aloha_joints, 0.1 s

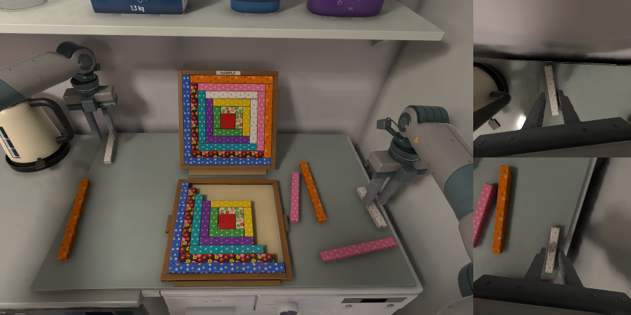R joints 77 56 -75 62 -99 90 -10, 677 -575 901, 0 0 -100, 26 -96 0, 33. L joints 82 21 -78 49 78 -92 46, 799 243 916, 0 0 -100, 33 -94 0, 33. Torso joints 706. Base. Camera 174 -250 1492, 71 8 -70, 13 -99 2
[1.435, 0.374, -1.362, 0.858, 1.366, -1.603, 0.808, 0.26, 1.337, 0.970, -1.305, 1.086, -1.720, 1.568, -0.168, 0.26, 0.706, 0.000, 0.000, 0.000]

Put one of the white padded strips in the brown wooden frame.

[1.435, 0.374, -1.362, 0.859, 1.366, -1.603, 0.809, 0.26, 1.319, 0.964, -1.306, 1.074, -1.722, 1.546, -0.173, 0.26, 0.706, 0.000, 0.000, 0.000]
